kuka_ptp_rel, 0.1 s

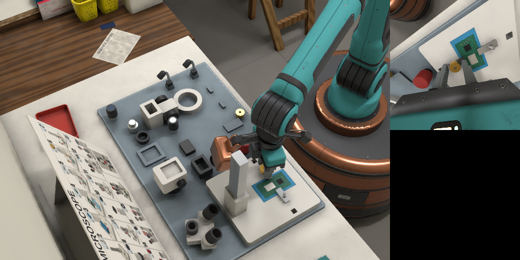R joints -21 6 106 0 68 38, 654 222 55, 0 0 -100, 30 95 0, 33. Camera 1164 743 1183, -30 -51 -80, -85 53 -2

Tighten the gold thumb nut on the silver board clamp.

; hold
